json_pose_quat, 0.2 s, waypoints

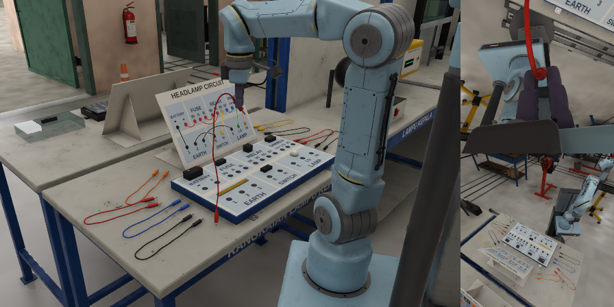R 341 -108 356, -1 1 -100, 9 -100 -1, 11. Base. Camera 112 801 666, 24 -87 -43, -96 -27 0
{"arm": {"position": [0.341, -0.108, 0.356], "rotation": [0.007, -0.999, -0.044, 0.004], "gripper": 0.011}, "base": [0.000, 0.000, 0.000]}

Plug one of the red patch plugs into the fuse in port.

{"arm": {"position": [0.330, -0.125, 0.394], "rotation": [0.006, -0.996, 0.039, -0.086], "gripper": 0.000}}
